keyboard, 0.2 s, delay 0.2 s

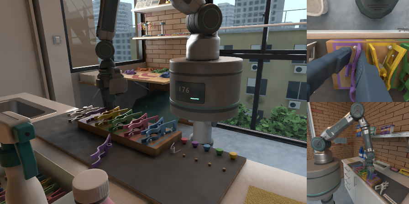R -193 279 848, 1 100 -1, 57 -1 -82, 15. Base. Camera 347, -1 28 96, 100 3 0

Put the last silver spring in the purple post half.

> d3 r25 s2 z7
